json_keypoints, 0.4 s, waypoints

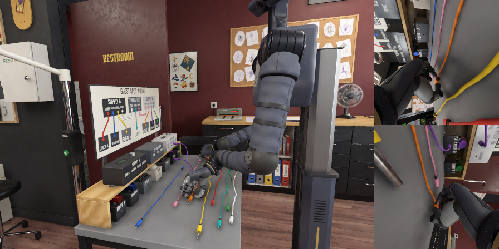R 387 -357 6, 5 -73 -68, 100 0 7, 9, tips 18 30 107, 18 64 108, 7 43 74, -10 40 66, -21 40 59. L 380 158 6, 3 73 -68, -100 -2 -7, 9, tips 17 -30 106, 18 -64 108, 6 -43 74, -10 -40 66, -21 -39 59. Base. Camera 194 898 435, 25 -96 -16, -97 -25 -3
{"right": {"points": [381.6, -269.3, 87.7, 373.0, -357.2, 5.3, 402.0, -357.1, 7.3], "thumb": [17.6, 29.6, 106.7], "index": [17.6, 64.2, 108.4], "middle": [6.6, 43.0, 74.0], "ring": [-9.7, 39.9, 66.4], "little": [-20.9, 39.5, 59.4]}, "left": {"points": [376.0, 70.1, 87.4, 365.3, 157.8, 4.9, 394.1, 158.4, 7.0], "thumb": [17.3, -30.0, 106.4], "index": [17.6, -64.3, 108.3], "middle": [6.0, -43.4, 73.8], "ring": [-9.7, -39.9, 65.9], "little": [-21.0, -39.2, 59.3]}, "base": [0.0, 0.0, 0.000]}

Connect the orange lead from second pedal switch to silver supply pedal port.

{"right": {"points": [382.0, -268.8, 81.0, 373.5, -356.7, -1.6, 402.6, -356.6, 0.5], "thumb": [17.9, 30.4, 107.0], "index": [17.6, 64.3, 108.4], "middle": [6.6, 43.0, 74.2], "ring": [-9.7, 39.8, 66.4], "little": [-20.7, 39.5, 59.4]}, "left": {"points": [375.9, 70.5, 80.4, 364.5, 157.9, -2.3, 394.4, 158.6, -0.3], "thumb": [17.3, -29.1, 107.2], "index": [17.6, -64.0, 108.2], "middle": [5.7, -43.8, 73.6], "ring": [-9.8, -40.4, 64.9], "little": [-21.7, -39.2, 59.4]}}
